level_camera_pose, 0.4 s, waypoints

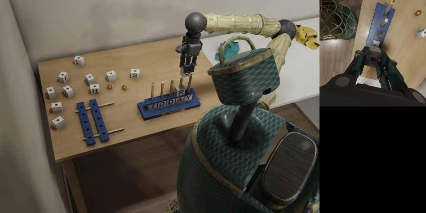R 185 904 1066, -2 100 -1, -37 0 93, 31. Base. Camera 1178, 5 75 67, 100 -6 0
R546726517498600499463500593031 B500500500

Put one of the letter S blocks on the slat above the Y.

R555727523499600500463500593021
